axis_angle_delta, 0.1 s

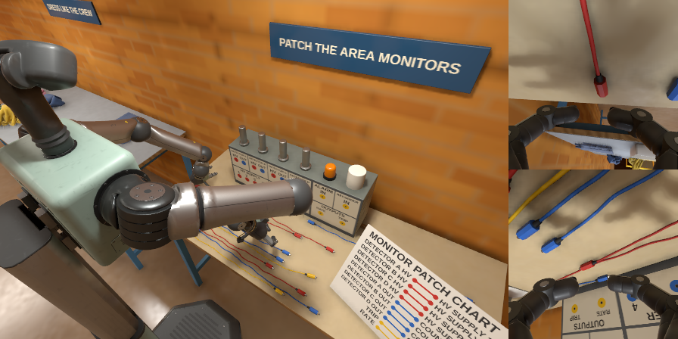R 471 -236 83, 52 -25 -82, 50 87 5, 27, tips 0 -23 129, 23 103 129, 0 21 131, -23 103 129. L 552 293 42, 20 55 -81, -97 22 -9, 26, tips 0 23 129, 23 -103 129, 0 -21 131, -23 -102 129. Base. Camera -61 -646 1071, 56 48 -68, 59 -80 -9

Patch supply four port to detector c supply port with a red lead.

right position: 0.0 0.0 0.0; thumb: 0.0 0.0 0.0; index: 0.0 0.0 0.1; middle: 0.0 0.1 0.0; ring: 0.0 0.0 -0.1
left position: 0.1 -0.5 -1.6; rotation: -0.33 0.66 -0.68 0.7; thumb: 0.0 0.0 0.0; index: 0.0 0.0 0.0; middle: 0.0 -0.1 0.0; ring: 0.0 0.0 0.0
base: 0.0 0.0 0.0
